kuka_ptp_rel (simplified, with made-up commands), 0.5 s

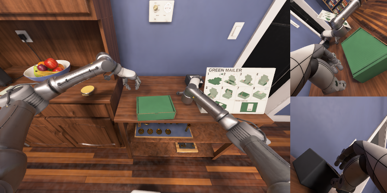R joints 47 35 -38 74 139 65 -103, 899 -360 877, 66 -56 -50, 51 -15 85, 32, tips 15 27 134, 25 75 135, 6 75 135, -11 75 131. L joints 63 55 -48 105 90 -60 -22, 696 125 953, 15 -7 -99, -21 97 -10, 28, tips 15 -29 134, 25 -73 135, 6 -73 136, -11 -73 131. Torso joints 648. Base. Camera 167 6 1355, 74 5 -67, 7 -100 0

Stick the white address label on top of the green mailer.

R: PTP_REL {A1 0.73, A2 -0.29, A3 0.16, A4 -2.56, A5 -0.38, A6 -1.66, A7 0.99}
R: GRIP(25.4)
R: SET_thumb({thumb_x 1.1, thumb_y 5.5, thumb_z 0.2})
R: SET_index({index_x 0.4, index_y -4.0, index_z -0.1})
R: SET_middle({middle_x 0.0, middle_y -5.0, middle_z 0.0})
R: SET_ring({ring_x 0.0, ring_y -5.8, ring_z -0.1})
L: GRIP(27.9)
